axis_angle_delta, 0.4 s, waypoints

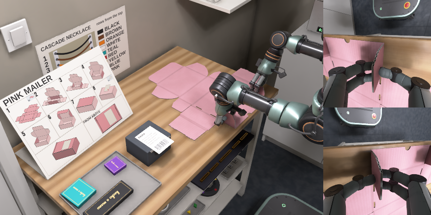R 409 -109 33, 10 40 -91, -4 92 40, 1, tips 0 -11 129, 12 7 130, -12 7 130. L 409 102 34, 9 -40 -91, 5 92 -40, 1, tips 0 11 129, 12 -6 131, -12 -7 130. Base. Camera -62 987 927, 51 -56 -65, -75 -66 -1

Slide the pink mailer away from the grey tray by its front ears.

right position: -0.2 0.3 0.1; rotation: 0.24 -0.51 0.83 0.1; gripper: 0.0; thumb: 0.0 0.4 -0.2; index: 0.0 -0.4 -0.2; middle: 0.0 -0.3 -0.2
left position: -0.2 0.2 0.1; rotation: -0.88 -0.34 -0.33 0.2; gripper: 0.0; thumb: 0.0 -0.4 -0.2; index: 0.0 0.3 -0.2; middle: 0.0 0.3 -0.1
base: 0.0 0.0 0.0
